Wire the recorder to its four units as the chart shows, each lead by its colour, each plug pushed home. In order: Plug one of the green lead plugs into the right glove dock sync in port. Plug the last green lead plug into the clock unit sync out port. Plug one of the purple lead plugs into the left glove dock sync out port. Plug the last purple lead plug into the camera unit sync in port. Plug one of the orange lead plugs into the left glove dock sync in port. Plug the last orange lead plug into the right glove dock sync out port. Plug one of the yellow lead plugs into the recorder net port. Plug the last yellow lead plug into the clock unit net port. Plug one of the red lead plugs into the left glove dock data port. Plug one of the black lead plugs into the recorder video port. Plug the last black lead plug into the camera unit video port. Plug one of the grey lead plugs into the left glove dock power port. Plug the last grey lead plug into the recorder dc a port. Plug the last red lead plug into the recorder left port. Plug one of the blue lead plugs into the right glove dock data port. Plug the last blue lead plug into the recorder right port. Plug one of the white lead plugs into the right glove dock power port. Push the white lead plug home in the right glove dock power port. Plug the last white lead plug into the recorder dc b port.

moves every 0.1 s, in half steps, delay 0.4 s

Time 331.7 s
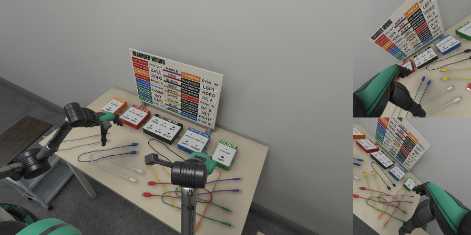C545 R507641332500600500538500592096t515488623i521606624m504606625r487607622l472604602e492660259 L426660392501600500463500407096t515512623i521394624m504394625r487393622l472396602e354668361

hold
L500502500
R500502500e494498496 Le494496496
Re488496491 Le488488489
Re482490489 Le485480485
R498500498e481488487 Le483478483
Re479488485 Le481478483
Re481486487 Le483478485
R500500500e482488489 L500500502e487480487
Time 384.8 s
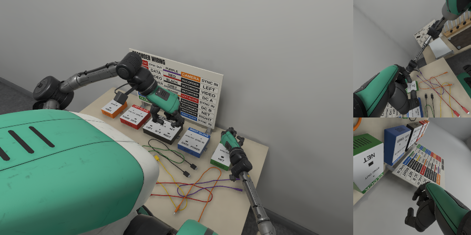C545 R563680409560517578421500561011t518529606i518566608m506544574r490540566l479539560e557658274 L487622364500600501404500527011t518471606i517434608m506457574r490460566l479461560e389606390

L540618462484506505500e540556500
L540618462484506503500e540556496
L538618462484506503500e544558492
L538618462484506505500e547562486
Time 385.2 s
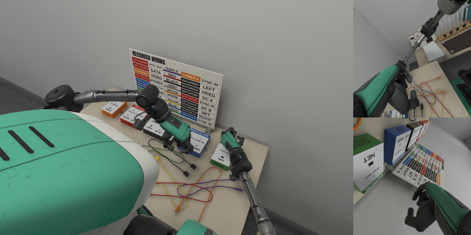C545 R563679409560517578421500561011t518529606i518566608m506544574r490540566l479539560e557658274 L495650354495599487405499532011t518471606i517434608m506457574r490460566l479461560e397619391

L538618462484506505500e551564482
L540618464484506505500e553564476
L540620464484506505500e555566470
L540618464484506505500
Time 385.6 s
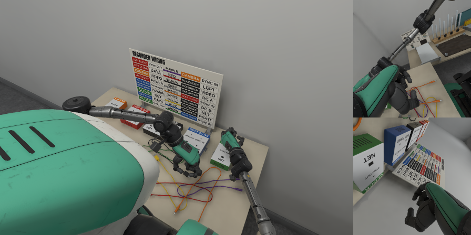C545 R563680409560517578421500561011t518529606i518566608m506544574r490540566l479539560e557658274 L503674346490596475407500537011t518471606i517434608m506457574r490460566l479461560e406631389

L538616462486506505500
L536606466488506505500
L531590471488504505500
L519556483
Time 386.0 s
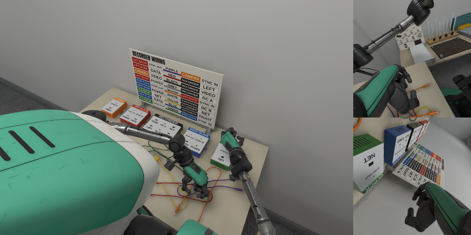C545 R563679409560517578421500561011t518529606i518566608m506544574r490540566l479539560e557658274 L510698337484592464409500541011t518471606i517434608m506457574r490460566l479461560e418645383

hold
L500500502502500498500
hold
hold
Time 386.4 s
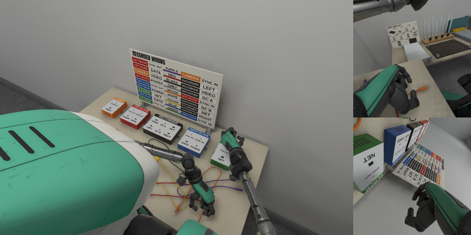C545 R563680409560517578421500561011t518529606i518566608m506544574r490540566l479539560e557658274 L517718330478587456411499545011t518471606i517434608m506457574r490460566l479461560e427655374

hold
hold
L491520482
L481540465e492514490
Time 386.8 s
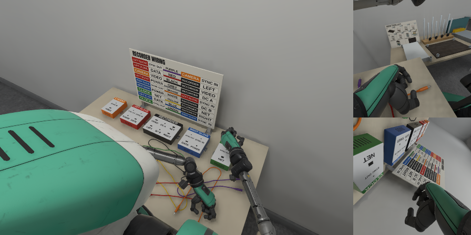C545 R563679409560517578421500561011t518529606i518566608m506544574r490540566l479539560e557658274 L517719329478588457411500545011t518471606i517434608m506457574r490460566l479461560e427655374

L480546461e493516488
L485536475
L493528486
L496520496500502500500
L500510500
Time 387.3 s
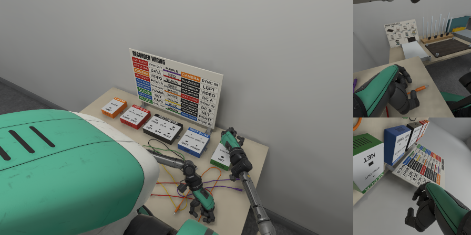C545 R563680409560517578421500561011t518529606i518566608m506544574r490540566l479539560e557658274 L515724325478588457411500545011t518471606i517434608m506457574r490460566l479461560e426657372

L498504500500500500500
L498504500
hold
Lt499498501i500502501
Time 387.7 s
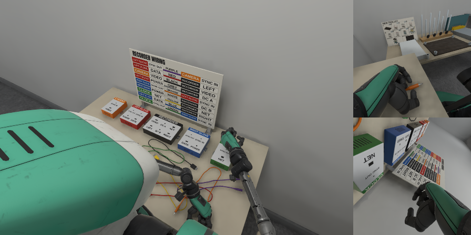C545 R563680409560517578421500561011t518529606i518566608m506544574r490540566l479539560e557658274 L513729322478587457411500545011t518471606i517434607m506457574r490460566l479461560e426659370

Lt499495500i500505500
hold
Li501505500
Li501505500
Lt500499501
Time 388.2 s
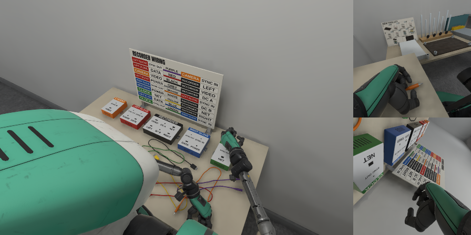C545 R563679409560517578421500561011t518529606i518566608m506544574r490540566l479539560e557658274 L513729322478588457411500545010t518471606i517434607m506457574r490460566l479461560e426659371

Lt500499501i500504501
L500498500t500498501i500504501
L498492500t499497500i500505500
L498482500t500500499i500501499
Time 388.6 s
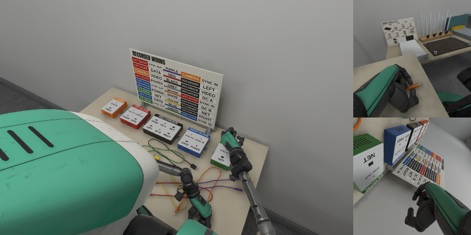C545 R563679409560517578421500561011t518529606i518566608m506544574r490540566l479539560e557658274 L513729322478588457411500545003t518466606i518440607m506457574r490460566l479461560e426659371

L500472500t500498498i501503497m500500499r500500499l500500499
L500466500m500500497r500500497l501500497
L500468500i500501499
L500480500t500497499i500502499m500500497r500500497
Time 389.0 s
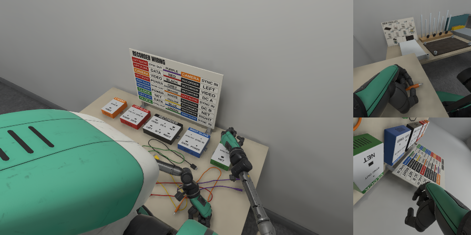C545 R563680409560517578421500561011t518529606i518566608m506544574r490540566l479539560e557658274 L513728323478588457411500545000t517465607i519445609m506457574r490460566l479461560e426659371

Lm500500497r500500497l500500498
L500498500m500500497l500500498
Li500503499m500500497r500499498l500500498
hold
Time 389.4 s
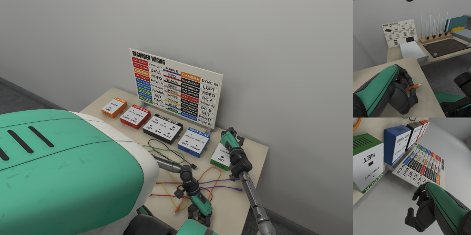C545 R563679409560517578421500561011t518529606i518566608m506544574r490540566l479539560e557658274 L513722323478588457411500545000t518465606i519445607m506457571r490460563l479461557e425657373

L500492500502500500500t501496498i501504498m500499498r500499498l500499498
L502460510512500495500t501495498m500499498
L503424520525502487500i501505498m500500497r500499498l500499498e488446544
L505400532535502483500t501494498m500500497r500499498l500499498
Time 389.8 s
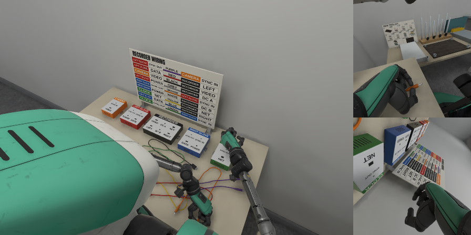C545 R563680409560517578421500561011t518529606i518566608m506544574r490540566l479539560e557658274 L513722323478587457411500545000t518465606i519445608m507456568r490460561l479460555e425657373

L504396536539502482500t501493497i501507497
L506396544541502480500t500492496i501507496m500499498r499499498
L508400548541502480500t501491495i502509495
L510402552543502480500t501490494i502510494
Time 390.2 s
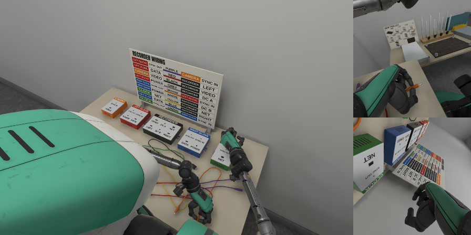C545 R563680409560517578421500561011t518529606i518566608m506544574r490540566l479539560e557658274 L514712326483593467411500546000t518465606i519445608m507456565r490459558l479459553e423648380

L508404554543502478500t501489494i502511493r500499499
L508406554543502478500e485434519
L508406554545500478500e487438515
L508406550547500478500e489444512
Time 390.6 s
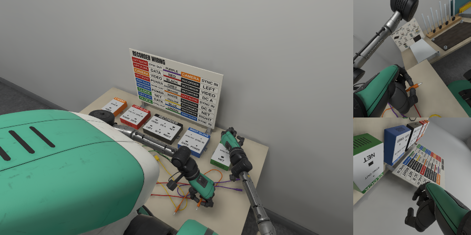C545 R563679409560517578421500561011t518529606i518566608m506544574r490540566l479539560e557658274 L516693335496600491411500547000t518465607i519445608m507455563r490458556l478459551e421637386

L508406548547502476500e488452507
L508402544549502474500e486452507
L506402540551502474500t502490495i501509494l500499499
L503402532553500472500t502489494
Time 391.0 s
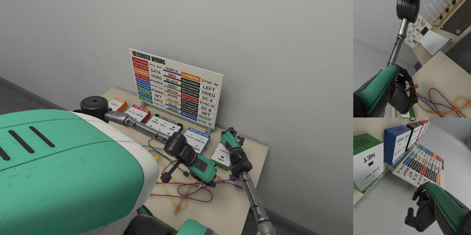C545 R563679409560517578421500561011t518529606i518566608m506544574r490540566l479539560e557658274 L518674347512597522412500547000t518465606i519445609m507455563r490457556l478459551e418624390

L503400526555502470500i502510493
L501400518555502470500
L501402514555500470500i502510494
L502406510555500470500i500509495e504468496
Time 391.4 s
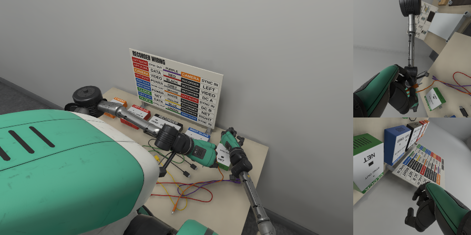C545 R563680409560517578421500561011t518529606i518566608m506544574r490540566l479539560e557658274 L521651359531577556413500549000t518465607i519445608m507455563r490457556l478458551e415613391

L500410508551500472500i500510494e498466498
L500418504535500481500
L500428502t501488493
L500434500
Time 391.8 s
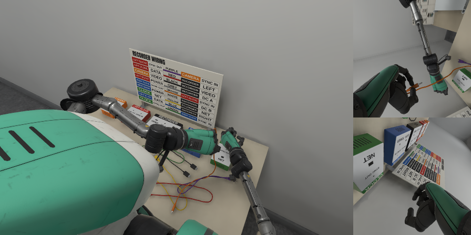C545 R563679409560517578421500561011t518529606i518566608m506544574r490540566l479539560e557658274 L522630364545542579413500549000t519465607i521445608m507455563r490457556l478458550e414607391

L500438498t501490494i502509495
L498442498t500493496i501505497
L498444498t500495497
L500446500e494468494
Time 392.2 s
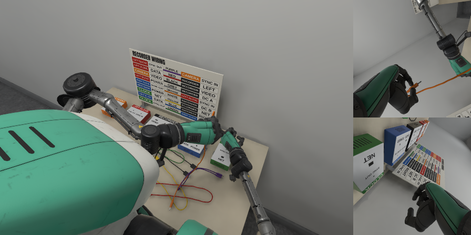C545 R563680409560517578421500561011t518529606i518566608m506544574r490540566l479539560e557658274 L522615365548521585413500549000t518465607i519445608m507455563r490457556l478458550e414601391

L500446500
L500444498
L500440498
L500434498
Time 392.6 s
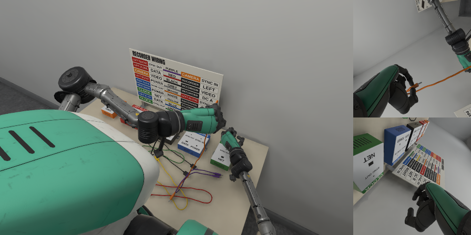C545 R563679409560517578421500561011t518529606i518566608m506544574r490540566l479539560e557658274 L522603365548521585413500549000t518465607i520445608m507455563r490457556l478458550e414596389

L498424500t501493497
L498412500t501494497e499458484
L498404498i500504497e499454482
L498406498t501493496i501505497e503458480
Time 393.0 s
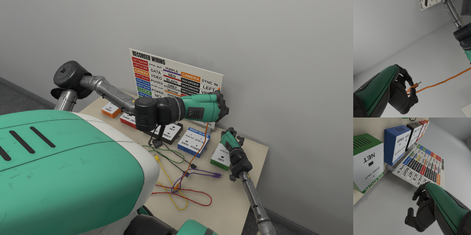C545 R563680409560517578421500561011t518529606i518566608m506544574r490540566l479539560e558658274 L522589365548521585413500549000t518465607i519445608m507455563r490457556l478458550e413588387

L500420498t501492495i501507496e505466482
L500440500t501491495
L500456500t500490494i501509495
L500478500t500491495i501508496
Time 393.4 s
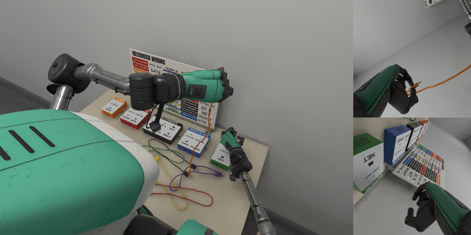C545 R563679409560517578421500561011t518529606i518566608m506544574r490540566l479539560e557658274 L522571365548521585413500549000t518465607i519445608m507455563r490457556l478458550e413579384

Lt500494497i501504498
hold
hold
hold
